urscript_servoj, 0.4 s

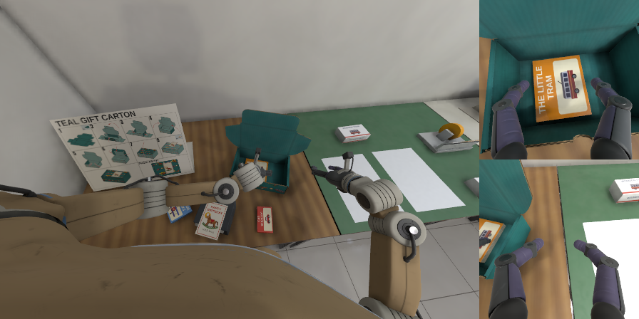R joints 2 1 5 112 -37 -62 111, 476 -214 115, 71 21 -67, 27 -96 -3, 49, tips 0 -34 146, 0 32 146. L joints 31 5 -73 86 25 -75 136, 453 38 51, 63 -3 -78, -5 -100 0, 104, tips 0 61 147, 0 -59 148. Torso joints 556. Base. Head 14 55. Camera 87 17 634, 55 14 -82, 24 -97 0
servoj([0.0354, 0.0123, 0.0837, 1.9539, -0.6428, -1.0846, 1.9410]) # right
rq_move(155) # right
set_thumb([0.000, -0.034, 0.146]) # right
set_index([0.000, 0.032, 0.146]) # right
servoj([0.5394, 0.0931, -1.2728, 1.5021, 0.4450, -1.3095, 2.3724]) # left
rq_move(45) # left
set_thumb([0.000, 0.061, 0.147]) # left
set_index([0.000, -0.059, 0.148]) # left
set_torso([0.556])
set_base([0.000, 0.000, 0.0000])
set_head([0.2447, 0.9595])

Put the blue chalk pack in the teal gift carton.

servoj([0.0270, 0.0198, 0.0666, 1.9397, -0.6074, -1.0697, 1.9212]) # right
set_thumb([0.000, -0.033, 0.145]) # right
set_index([0.000, 0.033, 0.146]) # right
servoj([0.5270, 0.0889, -1.2651, 1.4876, 0.4471, -1.2932, 2.3642]) # left
rq_move(39) # left
set_thumb([0.000, 0.062, 0.146]) # left
set_index([0.000, -0.061, 0.147]) # left
set_torso([0.579])
